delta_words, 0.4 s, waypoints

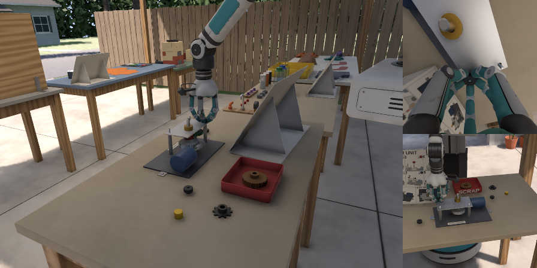R 4 331 989, 0 100 0, 30 0 95, 21, tips 0 -18 146, 17 -6 146, 10 15 146, -11 16 146, -18 -6 146. Camera 438, -1 37 93, 100 3 0

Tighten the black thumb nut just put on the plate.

R up 1 cw 25 close 15t501510495i485508491m491487492r506487492l513504492
